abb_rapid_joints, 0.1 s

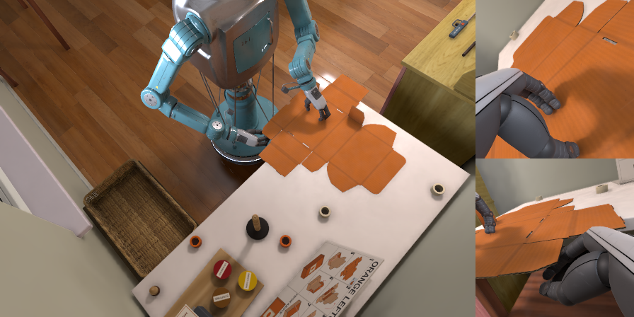R joints -20 34 -12 109 98 -17 -15, 354 -170 767, 17 83 -53, 98 -15 9, 4, tips 15 38 124, 21 56 126, 4 56 125. L joints 32 7 -53 105 -7 -93 52, 459 20 817, 0 3 -100, -100 0 0, 53, tips 15 -12 124, 21 -79 125, 4 -81 125. Torso joints 293. Base. Camera 863 -659 2021, -37 23 -90, 70 71 -11
T_ROB_R: MoveAbsJ [-20.4,34.3,-11.8,108.5,98.5,-16.8,-14.8], vmax, fine, tool0;
T_ROB_R: g_MoveTo 3.8;
T_ROB_R: Set_thumb [15.3,37.5,124.4];
T_ROB_R: Set_index [20.9,56.2,125.6];
T_ROB_R: Set_middle [4.2,56.4,125.2];
T_ROB_L: MoveAbsJ [32.3,6.5,-52.6,105.2,-7.1,-93.3,51.6], vmax, fine, tool0;
T_ROB_L: g_MoveTo 53.2;
T_ROB_L: Set_thumb [14.9,-12.1,124.1];
T_ROB_L: Set_index [20.6,-79.3,125.3];
T_ROB_L: Set_middle [4.1,-81.2,125.2];
Set_torso [293.5];
Set_base [0.0,0.0,0.0];

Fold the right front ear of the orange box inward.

T_ROB_R: MoveAbsJ [-20.1,39.6,-14.3,112.7,91.8,-12.6,-3.6], vmax, fine, tool0;
T_ROB_R: g_MoveTo 3.2;
T_ROB_R: Set_thumb [15.5,37.6,124.4];
T_ROB_R: Set_index [20.9,56.2,125.3];
T_ROB_R: Set_middle [4.2,56.5,125.2];
T_ROB_L: MoveAbsJ [32.2,6.4,-52.5,103.8,-6.0,-93.1,51.3], vmax, fine, tool0;
T_ROB_L: g_MoveTo 55.2;
T_ROB_L: Set_thumb [14.9,-11.9,124.4];
T_ROB_L: Set_index [22.5,-84.7,125.7];
T_ROB_L: Set_middle [4.4,-82.1,125.3];
Set_torso [292.1];
Set_base [0.1,0.0,0.0];
